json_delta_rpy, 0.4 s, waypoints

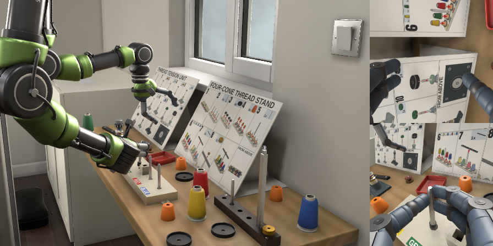R 315 75 103, 67 69 -28, 69 -72 -13, 2, tips 0 -10 144, 12 8 146, -12 8 146. L 463 300 152, 64 0 -76, -76 0 -64, 81, tips 0 50 146, 12 -48 147, -12 -48 147. Base. Camera 28 -1095 513, 33 90 -27, 94 -34 1

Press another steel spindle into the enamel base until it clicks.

{"right": {"position": {"x": 2.1, "y": 1.5, "z": -2.0}, "rotation": {"roll": -0.1, "pitch": 0.0, "yaw": 0.1}, "grip": 0.00, "thumb": {"thumb_x": 0.0, "thumb_y": 13.5, "thumb_z": -6.0}, "index": {"index_x": 0.0, "index_y": -10.0, "index_z": -4.6}, "middle": {"middle_x": 0.0, "middle_y": -14.8, "middle_z": -6.9}}, "left": {"position": {"x": -0.1, "y": -0.2, "z": 0.1}, "thumb": {"thumb_x": 0.0, "thumb_y": -0.1, "thumb_z": 0.3}, "index": {"index_x": 0.0, "index_y": -0.4, "index_z": 0.0}, "middle": {"middle_x": 0.0, "middle_y": -0.4, "middle_z": 0.0}}, "base": {"forward": 0.1, "left": 0.1, "turn_left": 0.0}}
